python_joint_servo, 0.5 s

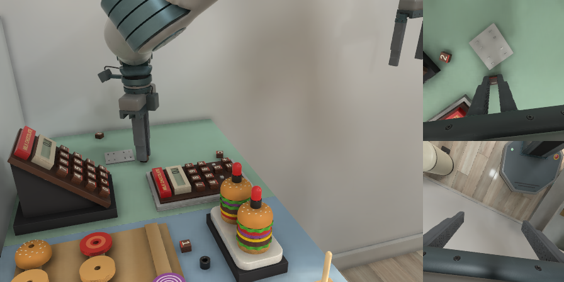R joints 97 -23 144 144 -48 -57 -131, 317 -307 201, 0 0 -100, 0 100 0, 128. L joints 32 51 -55 82 -122 72 69, 541 450 21, 0 0 -100, 70 -71 0, 17. Torso joints 945. Base. Camera -257 807 460, 74 -52 -43, -58 -81 0
right.servo_j([1.687, -0.410, 2.513, 2.515, -0.831, -0.999, -2.279])
right.gripper.move(0.128)
left.servo_j([0.555, 0.888, -0.958, 1.426, -2.122, 1.250, 1.208])
left.gripper.move(0.017)
torso.move(0.945)
base.move(0.000, 0.000, 0.000)

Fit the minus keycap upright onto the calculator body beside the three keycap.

left.servo_j([0.564, 0.913, -0.955, 1.478, -2.117, 1.277, 1.215])
left.gripper.move(0.000)
